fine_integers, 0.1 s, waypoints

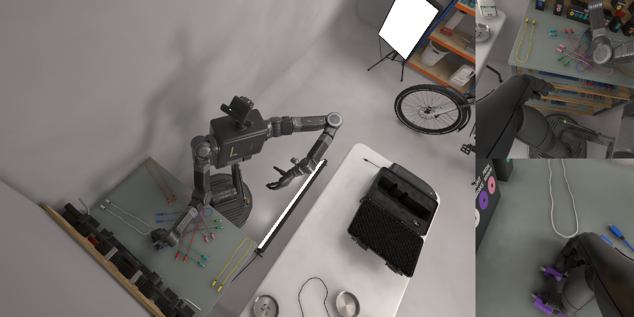R 314 -591 -1, 24 -29 -93, -96 -24 -18, 9, tips 18 29 107, 18 63 107, 6 43 74, -10 40 66, -22 39 59. L 235 136 258, -63 -41 -66, -71 65 26, 96, tips 15 12 123, 21 -106 124, 4 -106 125, -13 -107 122, -28 -104 102. Base. Camera 737 -481 1720, -40 28 -87, 37 92 13
31388,-59139,-120,23451,-18953,5777,908,1752,2927,10653,1773,6339,10729,608,4332,7427,-1015,4026,6637,-2172,3934,5919,23541,13603,25759,10431,-20455,1149,9600,1502,1199,12308,2110,-10567,12423,398,-10621,12530,-1255,-10690,12154,-2815,-10438,10221,0,0,0

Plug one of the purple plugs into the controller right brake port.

31505,-58977,-522,22745,-18455,6728,1043,1695,2905,10670,1595,6774,11019,577,4348,7409,-1014,4054,6586,-2075,3862,5939,23548,13620,25757,10463,-20542,1061,9600,1502,1199,12308,2109,-10566,12424,398,-10619,12530,-1255,-10692,12154,-2815,-10437,10222,2,-14,7
